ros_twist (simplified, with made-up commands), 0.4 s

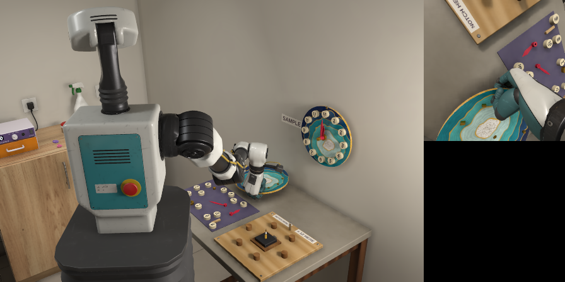R 551 -428 815, 54 -34 -77, -55 55 -63, 0, tips 21 44 80, 20 37 110, 5 39 111, -11 46 116, -22 38 61. Base. Camera -921 -240 1729, 91 1 -41, -1 -100 -4

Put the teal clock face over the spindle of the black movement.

twist: {linear: {x: 0.001, y: 0.000, z: 0.056}, angular: {x: 0.00, y: 0.00, z: 0.00}}
gripper: {position: 0.000}
thumb: {thumb_x: 0.000, thumb_y: 0.000, thumb_z: 0.000}
index: {index_x: 0.000, index_y: 0.000, index_z: 0.000}
middle: {middle_x: 0.000, middle_y: 0.000, middle_z: 0.000}
ring: {ring_x: 0.000, ring_y: 0.000, ring_z: 0.000}
little: {little_x: 0.000, little_y: 0.000, little_z: 0.000}
cmd_vel: {linear: {x: 0.000, y: 0.000}, angular: {z: 0.000}}
